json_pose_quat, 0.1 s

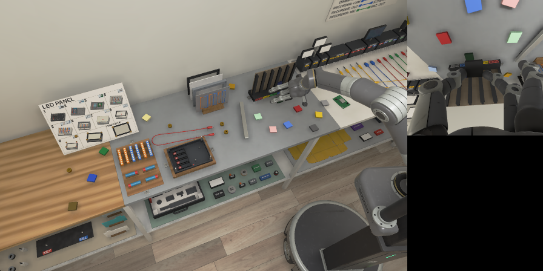R 650 371 172, 44 12 -89, -15 99 6, 35, tips 0 -31 176, 30 100 173, 0 28 178, -30 100 173. Base. Camera -352 884 1334, 54 -2 -84, -4 -100 0
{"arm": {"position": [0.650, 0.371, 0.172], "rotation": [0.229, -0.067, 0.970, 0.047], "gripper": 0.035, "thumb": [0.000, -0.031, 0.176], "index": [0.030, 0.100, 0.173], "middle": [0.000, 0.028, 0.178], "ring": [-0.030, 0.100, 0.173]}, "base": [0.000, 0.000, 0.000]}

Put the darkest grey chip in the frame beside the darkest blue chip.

{"arm": {"position": [0.651, 0.360, 0.217], "rotation": [0.301, -0.072, 0.949, 0.052], "gripper": 0.021, "thumb": [0.000, -0.025, 0.174], "middle": [0.000, 0.019, 0.176]}}
